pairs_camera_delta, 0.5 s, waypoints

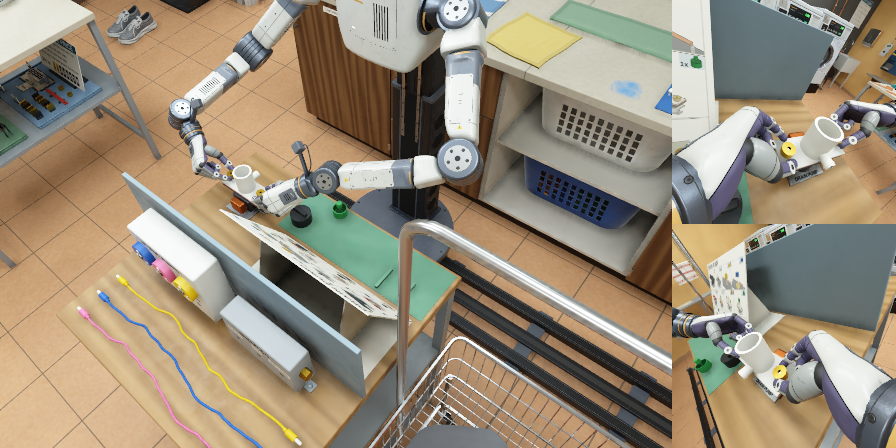R -300 -143 1489, 83 48 27, -27 78 -57, 7, tips 13 31 124, 15 63 125, 7 44 65, -10 41 57, -21 40 52. L -201 -81 1430, -53 -8 85, 70 -60 38, 18, tips 15 -23 124, 15 -70 125, 6 -43 74, -10 -40 66, -22 -39 59. Base. Camera 1146, -8 -60 -79

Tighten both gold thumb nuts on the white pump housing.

R: position x=+0 y=+0 z=+0 rotation rx=+0.4 ry=+5.1 rz=+7.2 grip=-7 thumb thumb_x=+7 thumb_y=+40 thumb_z=-20 index index_x=+8 index_y=-38 index_z=-20 middle middle_x=+0 middle_y=+0 middle_z=-2 ring ring_x=-1 ring_y=+1 ring_z=-1 little little_x=+0 little_y=+2 little_z=-1 | L: position x=+0 y=+0 z=+0 grip=+1 thumb thumb_x=+0 thumb_y=+0 thumb_z=+0 index index_x=+0 index_y=+0 index_z=+0 middle middle_x=+0 middle_y=+0 middle_z=+0 ring ring_x=+0 ring_y=+0 ring_z=+0 little little_x=+0 little_y=+0 little_z=+0 | base forward=+0 left=+0 turn_left=+0.0
